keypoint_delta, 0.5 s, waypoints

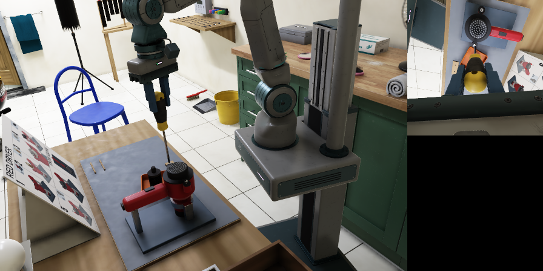R -137 312 754, 0 100 1, -70 0 -72, 31. Base. Camera 647, -4 48 88, 100 9 0

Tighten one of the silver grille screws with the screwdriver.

R501500503447500501555500499 B500500500
